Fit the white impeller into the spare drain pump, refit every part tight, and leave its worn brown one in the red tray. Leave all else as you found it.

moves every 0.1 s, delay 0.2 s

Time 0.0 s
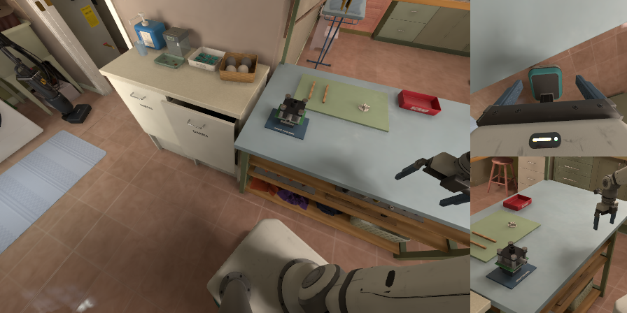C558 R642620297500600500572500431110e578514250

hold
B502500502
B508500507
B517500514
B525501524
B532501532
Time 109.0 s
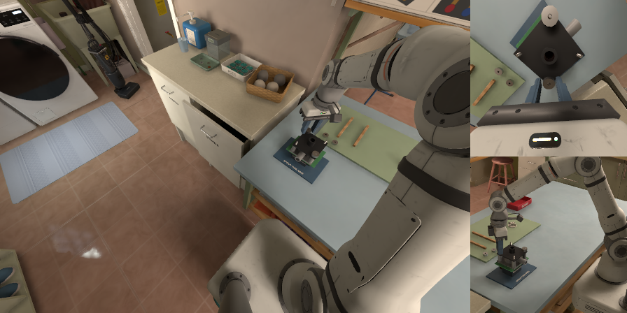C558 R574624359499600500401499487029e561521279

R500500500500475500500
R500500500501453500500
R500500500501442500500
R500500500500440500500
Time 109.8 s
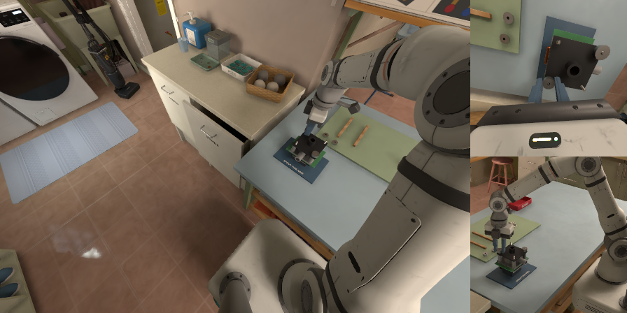C558 R574624359500600500466500406023e561521279

R500500500500439500500
R500500500500439501500
R500500500500439501500
R500500500500439500500
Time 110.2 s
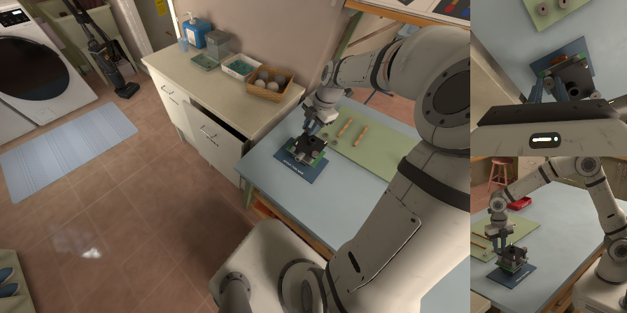C558 R574624359500600500551500414023e561521279

R500500500500439500500
R500499499500439501500
R500499499500439501500
R500499499500439501500
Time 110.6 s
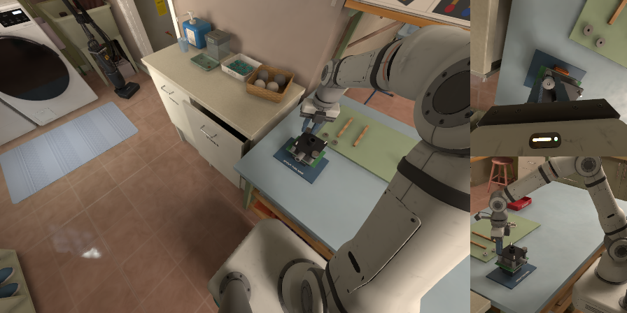C558 R574624359500600500599500486023e561521279

R500499499500440501500
R500499499500440501500
R500498499500439500500
R500498499500439500500
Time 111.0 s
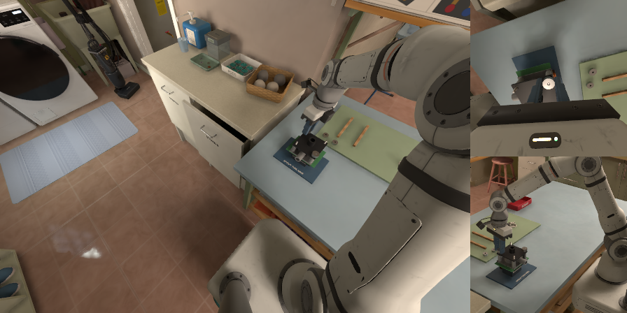C558 R573624359500600500574500567023e561521279

R500498500500439500500
R500498500500439500500
R500498500500439500500
R500498500500439500500
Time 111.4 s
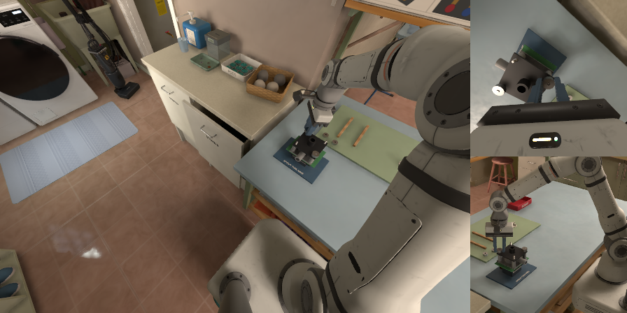C558 R573624359500600500495500600023e561521279

R500497500500439500500
R500497500500443500500
R500497500500464500500
R500497500500486500500
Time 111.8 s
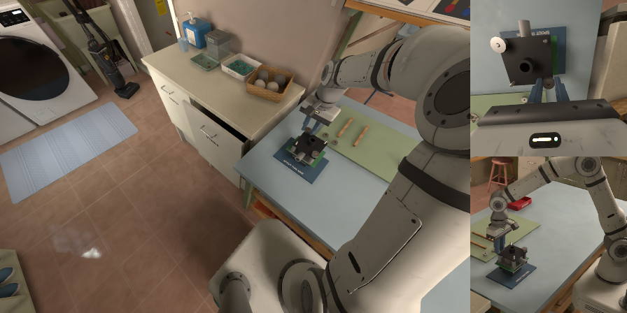C558 R573624359500600500420500560023e560521278

hold
hold
R500498500500500500510
R500499500500503500507
R500500500500524500500
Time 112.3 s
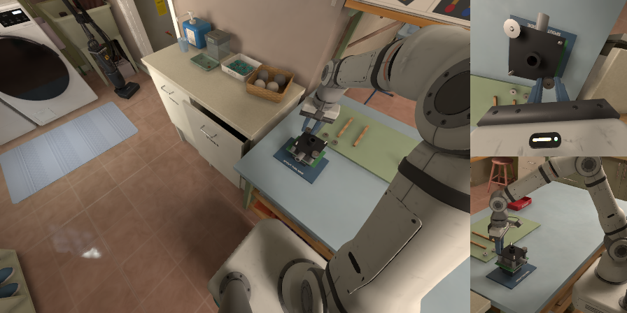C558 R573624359500600500409500541023e560521278

R500501499499547500500
R500501499499558500500
R500500500500561500500
R500500500500561500500
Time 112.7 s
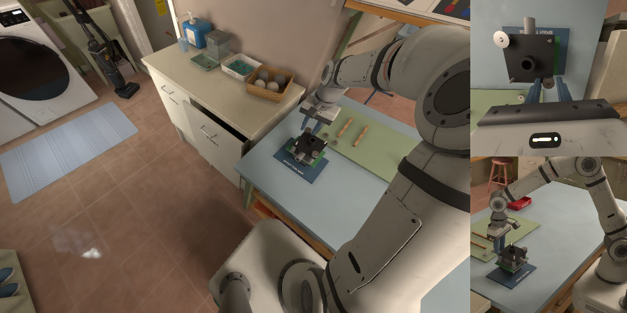C558 R573624359500600500427500569030e561521279

R500500500500561500500
R500500500500561500500
R500500499500561499500
R500500499499561499500
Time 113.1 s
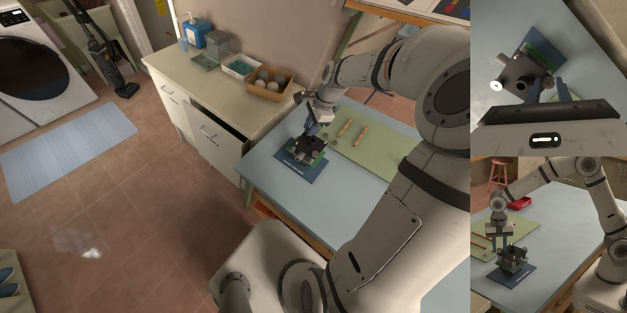C558 R574624359500600500507500600030e561521279

R500500500500561500500
R500500500500561500500
R500500500500561500500
R500500500500561500500
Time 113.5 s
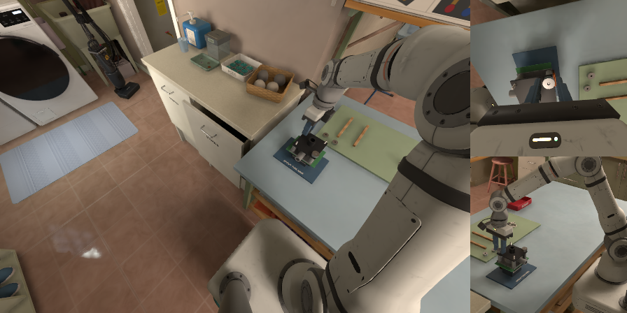C558 R574624359500600500582500558030e561521279

R500500500500561500500
R500499500500561500500
R500499500500561500500
R500500500500561500500
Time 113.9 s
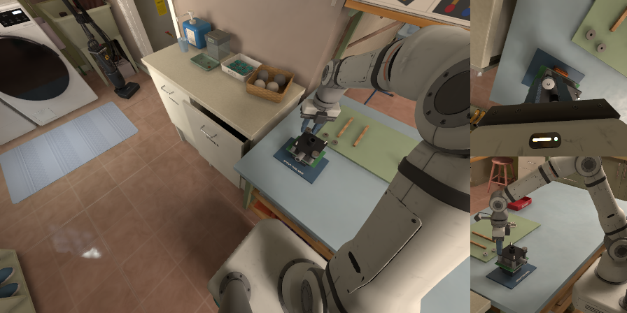C558 R574624359500600500596500473030e561521279

R500500500500561500500
R500500500500561500500
R500500500500561500500
R500500499500561500500
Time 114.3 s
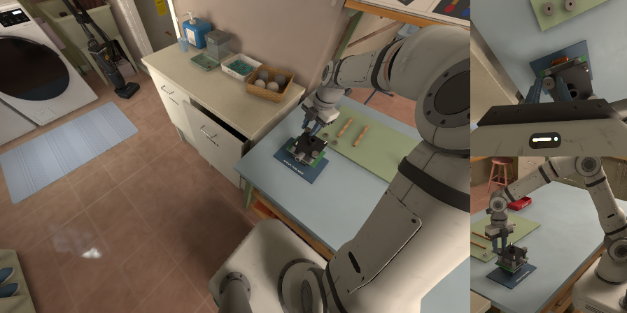C558 R574624359500600500550500413030e561521279

R500500499500561500500
R500499500500561500500
R500499500500561500500
R500500500500561500500
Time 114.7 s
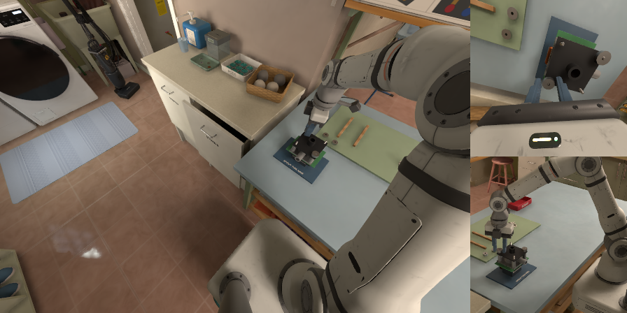C558 R574624359500600500454500411030e561521279

R500500500500557500489
R500500500500536500500
hold
hold
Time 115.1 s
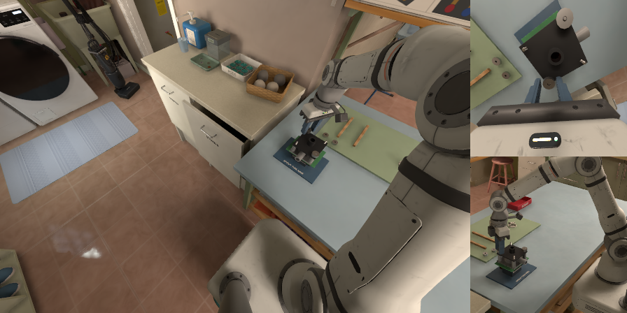C558 R574624359500600500403500477030e561521279

R500500500500496500500
R500500500500475500500
R500500500500453500500
R500500500500442500500
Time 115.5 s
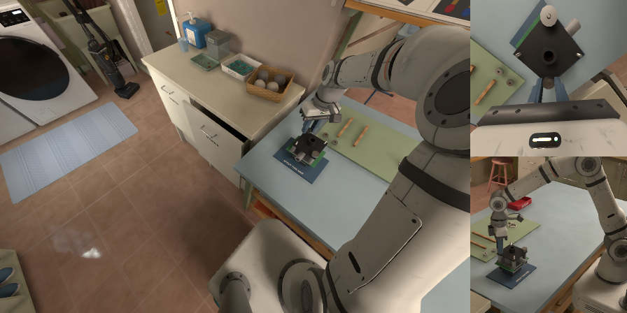C558 R574624359500600500401500487022e561521279

R500500500500440500500
R500500500500439500500
R500500500500439500500
R500500500500439500500
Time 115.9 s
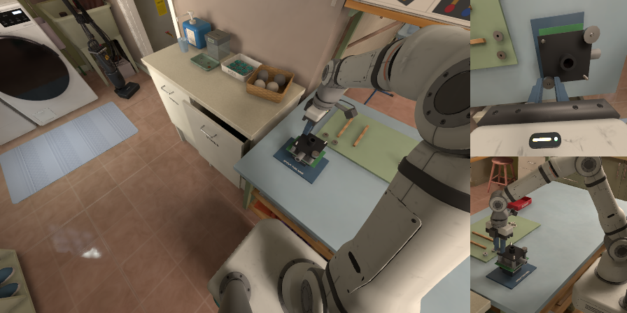C558 R574624359500600500437500422022e561521279

R500500500500439500500
R500500500500439500500
R500500500500439501500
R500500500500439501500
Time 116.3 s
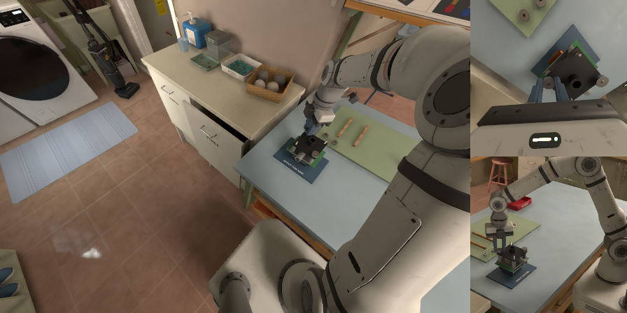C558 R574624359500600500520500402022e561521279

R500500500500439500500
R500499500500439500500
R500499500500439501500
R500499500500439501500
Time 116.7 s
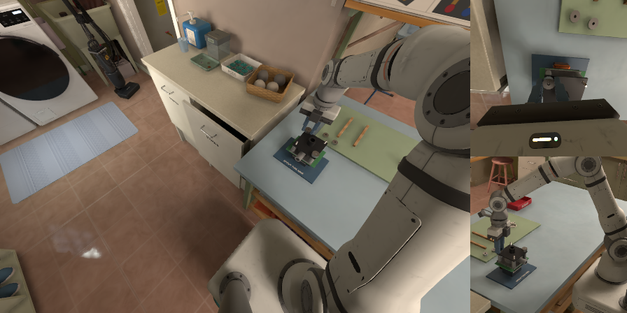C558 R574624359500600500589500454022e561521279

R500499500500439500500
R500499500501439500500
R500499500500439501500
R500498500500440501500
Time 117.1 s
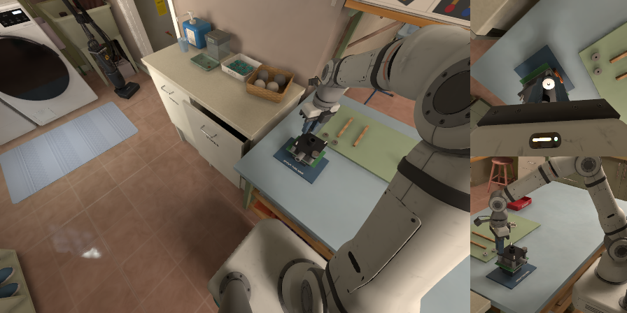C558 R574624359500600500596500529022e561521279

R500498500500440501500
R500498500500439500500
R500498500500439500500
R500498500500439501500
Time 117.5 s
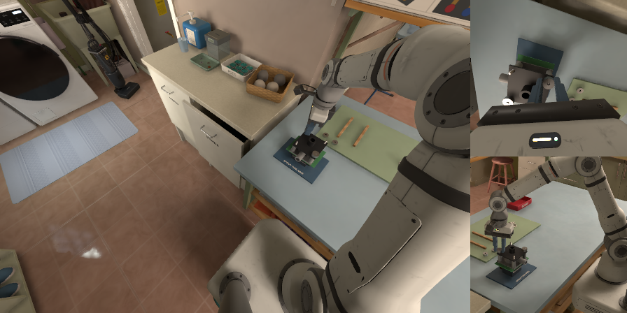C558 R573624359500600500528500596022e561521279

R500497500500439501500
R500497500500439501500
R500497500500443500500
R500497500500464500500
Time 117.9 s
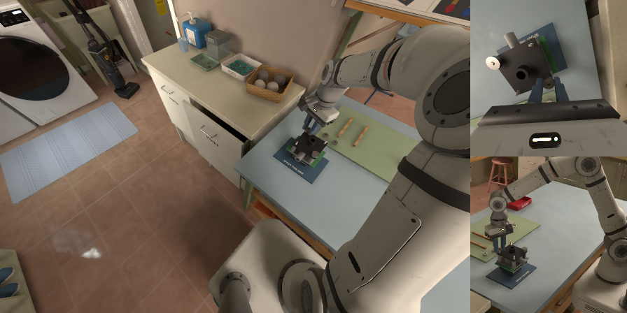C558 R573624359500600500443500582022e561521279

R500497500500486501500
hold
hold
R500498500501500500508
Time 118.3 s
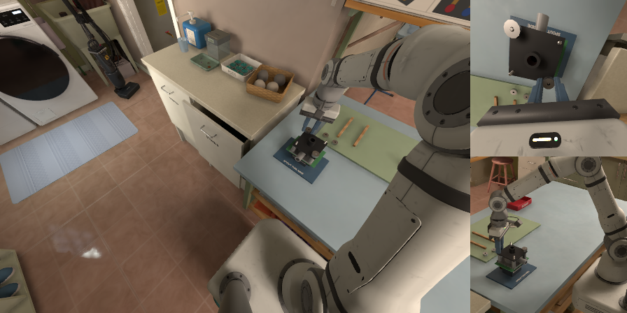C558 R573624359500600499409500541022e561521279

R500499500501503500500
R500500500500522500500
R500501499500543500500
R500501499500554500500
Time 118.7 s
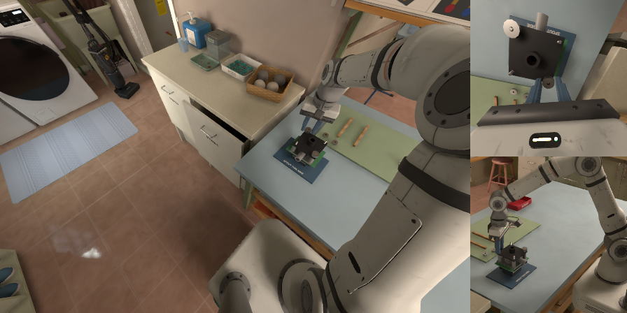C558 R574624359500600500411500545030e561521279

R500500499500556500500
R500500500499556500500
R500500500499556500500
R500500500500556500500
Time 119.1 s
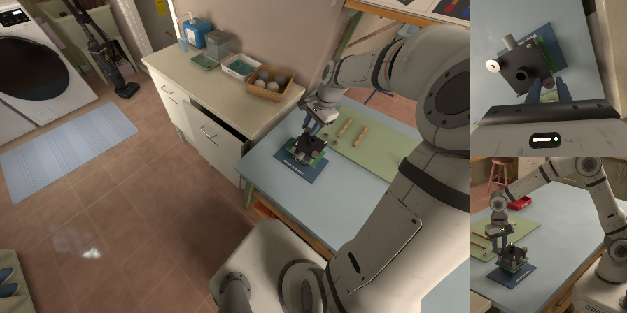C558 R574624359500600500467500594030e561521279

R500500499500556499500
R500500500500556500500
R499500500500556500500
R500500500500556500500
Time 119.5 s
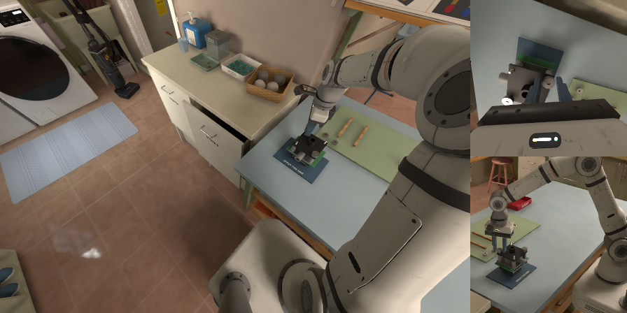C558 R574624359500600500546500589030e561521279

R500499500500556500500
R500500500500556500500
R500500500499556500500
R500500499499556500500
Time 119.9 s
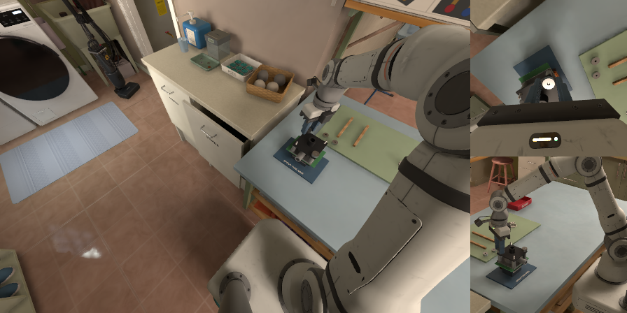C558 R574624359500600500596500527030e561521278

R500500500500556500500
R500499500500556500500
R500499500500553500489
R500500500500533500500
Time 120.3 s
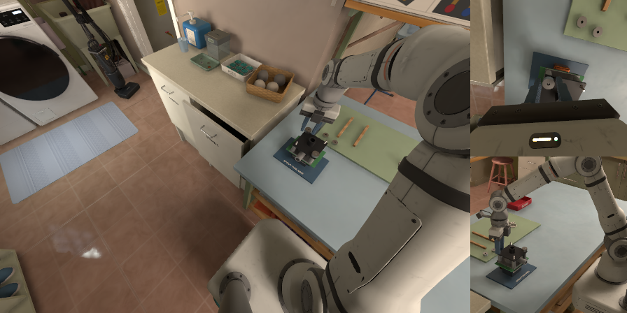C558 R574624359500600500586500449030e561521279

R500500500500512500500
hold
R500500500500496500500
R500500500500477500500
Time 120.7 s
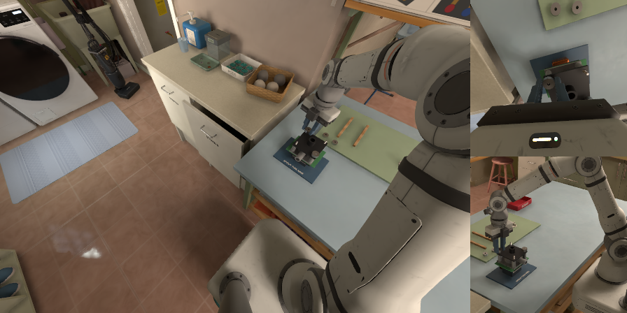C558 R574624359500600500559500419024e561521279

R500500500500457500500
R500500500500446500500
R500500499500444500500
R500500499500444500500
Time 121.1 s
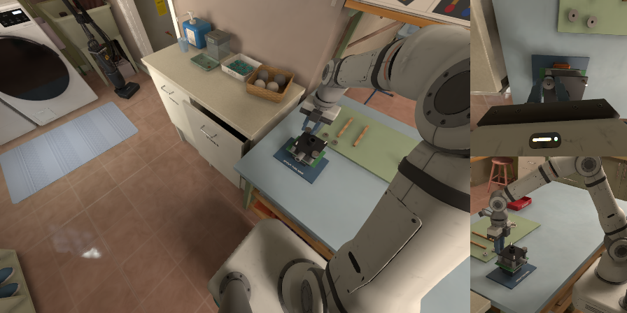C558 R574624359500600500581500442024e561521279

R500499499500444500500
R500499500500444500500
R500499500500445500500
R500499500500445500500
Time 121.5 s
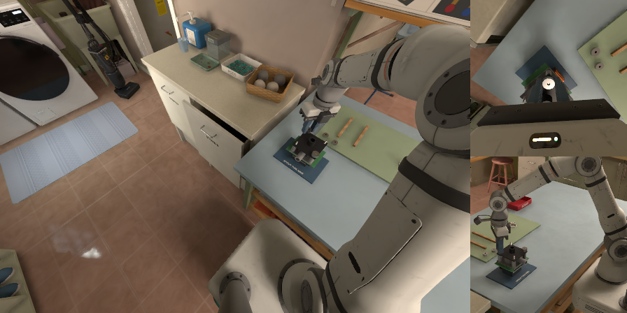C558 R573624359500600500598500519024e561521278

R500499500500444500500
R500499500500444500500
R500499500500444501500
R500499500500444501500
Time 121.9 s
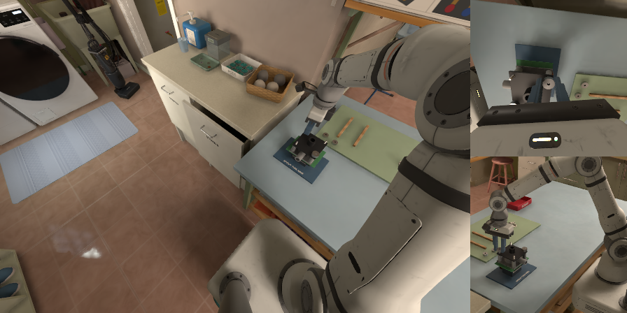C558 R573624359500600500545500589024e561521279

R500499500500444500500
R500499500501444500500
R500499500501444500500
R500499500500445500500
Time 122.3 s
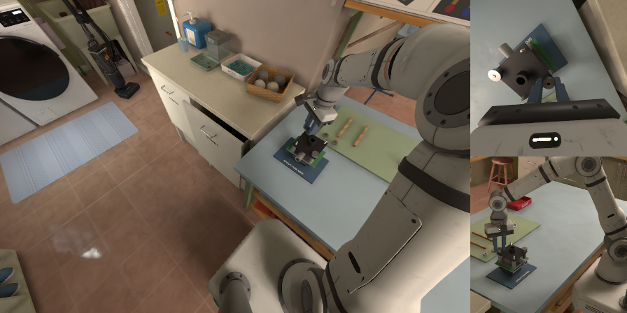C558 R573623359500600500466500594024e561521279

R500499500500448500500
R500500500500467500500
R500500499500487500500
hold
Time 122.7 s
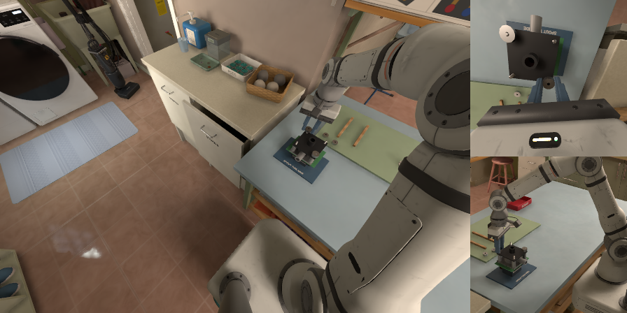C558 R574623359500600500411500545024e561521278

hold
R500492500
R501485500
R506482500
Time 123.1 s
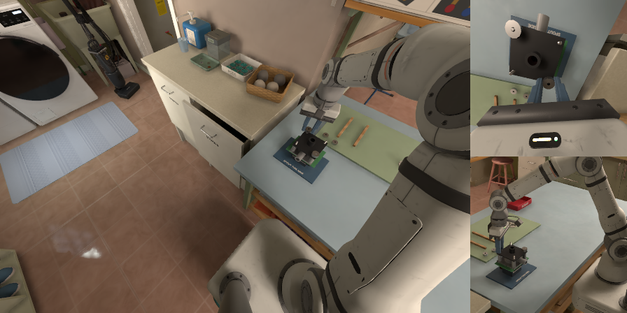C558 R573623359500600500409500541024e560521278

R513484499500502500500
R521491499500512500500
R526497498500524500500
R529502498500536500500
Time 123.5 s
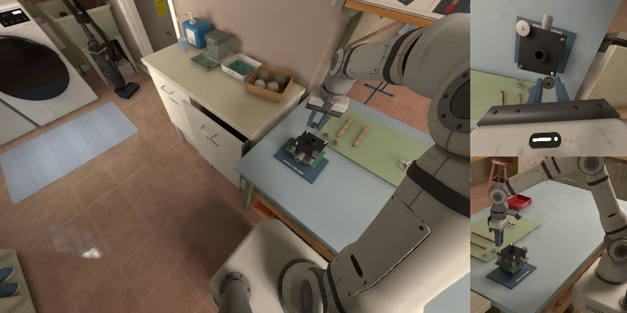C558 R577616359500600500410500543024e561520276

R529503498500544500500
R529505498500548500500
R529506498500549500500
R528508498499549499500
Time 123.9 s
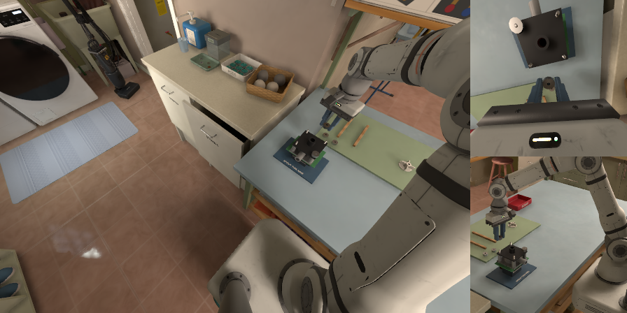C558 R589617358500600500446500584024e565520276

R528510498499549499500
R527512498500548500500
R527513497500548500500
R525515497500549499500
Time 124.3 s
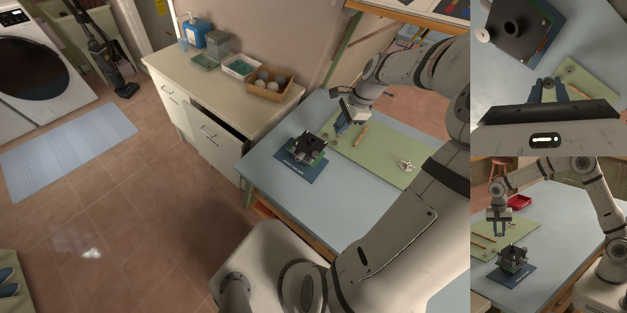C558 R601621357500600500514500599024e570522279

R524516499500549499500
R523518498500549500500
R522519498500549500500
R519521499500548500500
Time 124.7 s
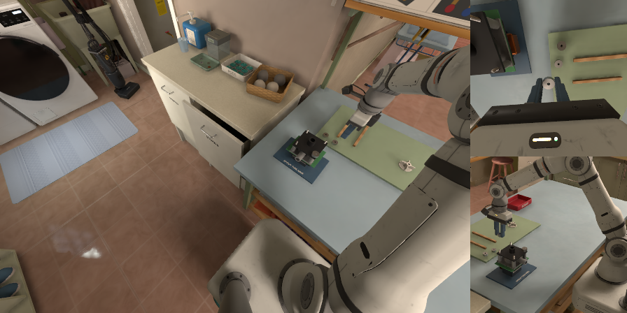C558 R612627356500600500575500566024e576525282

R516522499500547499500
R514525499500541499500
R512526498500532500500
R508527499500518500500
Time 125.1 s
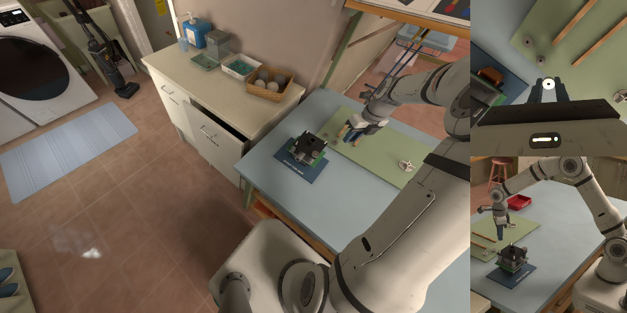C558 R620637356500600500600500502024e581529285

R504527499
R501521500500501500500
R500514500
R500506500
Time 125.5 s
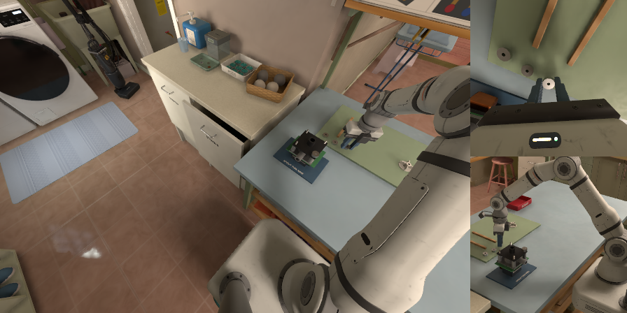C558 R623648355500600500598500480024e585534290

hold
hold
R500501499500500500510
R500501499500500500508
hold
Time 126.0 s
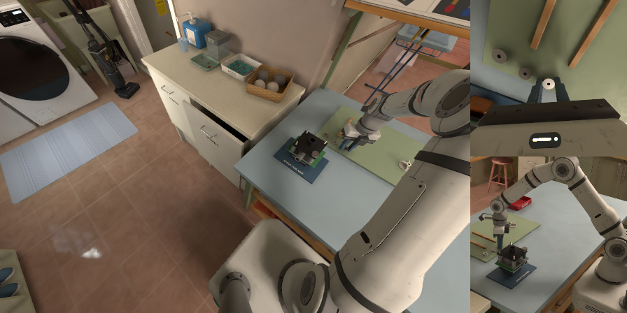C558 R623650355500600500598500480024e586535291

hold
R499493500
R498481500
R493469497500506500500
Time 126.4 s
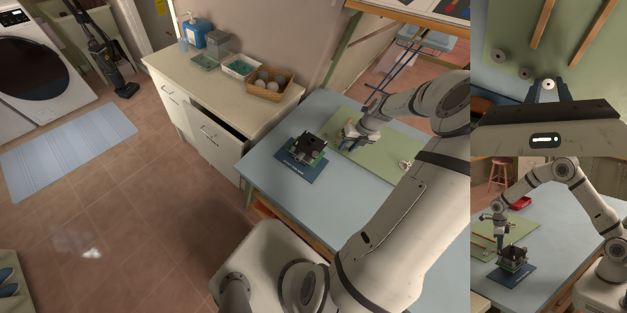C558 R623651355500600500598500480032e586535291

R486461493500516500500
R478459489500528500500
R473461487500538500500
R469465485500544500500
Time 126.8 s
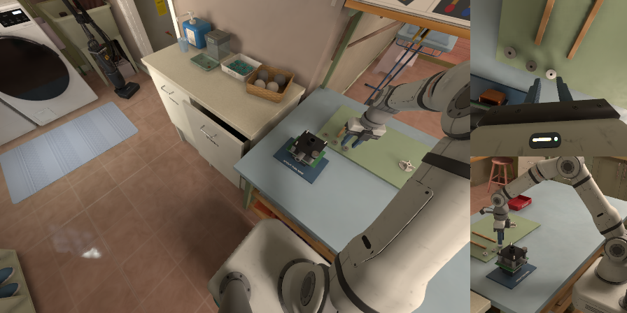C558 R620639354500600500595500470032e582530286

R467468484499545500500
R465470483499546501500
R464473482500546501500
R462476481500546500500
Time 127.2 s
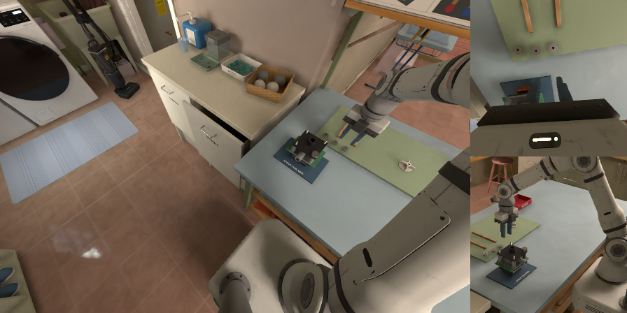C558 R607624348501600500562500421032e573521274

R460480481500546500500
R460487481500546500500
R462495481500546501500
R466504483500546501500
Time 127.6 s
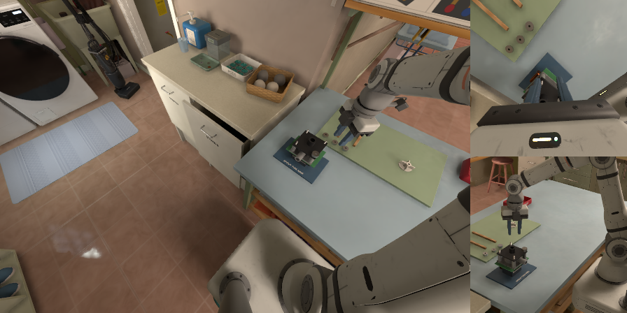C558 R591614340501600500500500400032e563514262

R473512487499546501500
R482516491499542500500
R491515495500534500500
R496510498500523500500
